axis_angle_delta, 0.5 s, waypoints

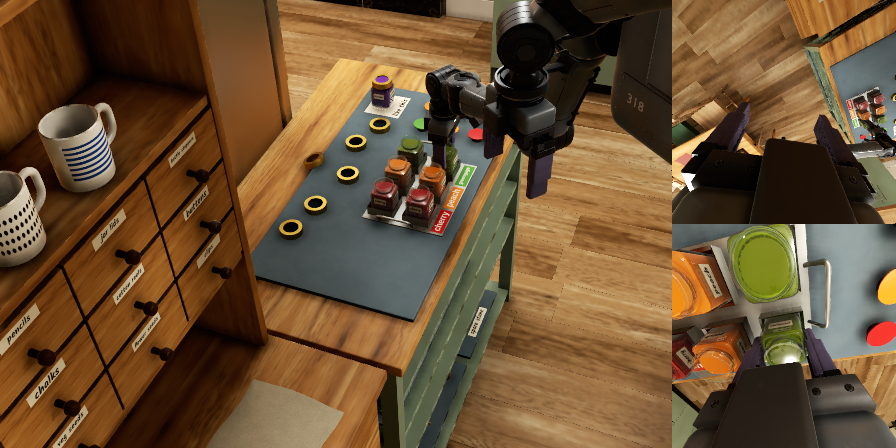R 40 -694 68, -1 1 -100, -77 -64 0, 55. L 316 -54 583, 0 0 -100, 0 -100 0, 94. Base. Camera 887 691 1333, -27 -69 -67, -90 43 -8

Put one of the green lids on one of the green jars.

right position: 0.0 -0.1 1.2; rotation: 0.11 0.99 -0.11 0.2; gripper: 7.0
left position: 0.0 0.0 0.0
base: 0.0 0.0 0.0
